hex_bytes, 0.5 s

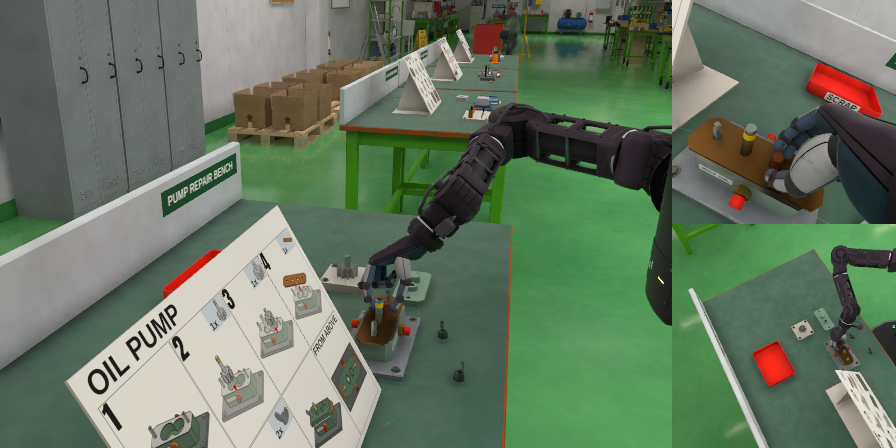R 81 462 890, -10 93 -35, -96 0 27, 20, tips 13 24 104, 20 57 106, 5 56 104, -9 34 55, -18 33 50. Base. Camera 1375, 0 34 94, 100 -1 0

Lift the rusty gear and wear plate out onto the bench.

7F780C8037F87FC7FDD9880384A8028087BC7FC8007B3801800800800800800800800800800
